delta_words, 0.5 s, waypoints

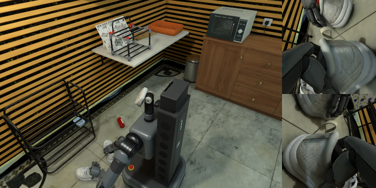R -325 1580 1148, -16 92 36, -92 0 -39, 96, tips 17 -17 120, 30 110 121, 6 109 123, -18 109 119. L -455 1581 940, -40 92 3, -7 0 -100, 96, tips 17 17 120, 29 -109 122, 6 -110 123, -18 -110 119. Base. Camera 1642, -1 60 80, 100 2 0

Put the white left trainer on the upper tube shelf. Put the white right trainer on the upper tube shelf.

R right 0 close 11t500515504i500498501m500477502r502478502 L right 0 close 10t500498500i498524502m500525501r502523502 B500500500
